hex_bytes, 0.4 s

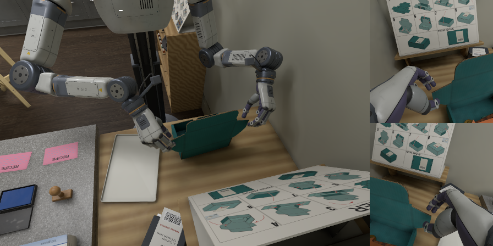R -43 568 341, 51 86 5, 25 -9 -97, 28, tips 15 25 125, 23 67 126, 6 69 126, -10 40 66, -21 39 60. L 243 569 435, -43 86 -25, -38 8 92, 28, tips 15 -26 125, 23 -69 125, 6 -68 126, -10 -41 66, -22 -39 60. Base. Camera 747, 1 81 59, 100 -2 0

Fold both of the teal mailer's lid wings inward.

8018038BA800800800E1C80284F80080079E8018007A28018008008008008008008047FE8B9800800800E058027AF800800853800800860801800800800800800800800800800
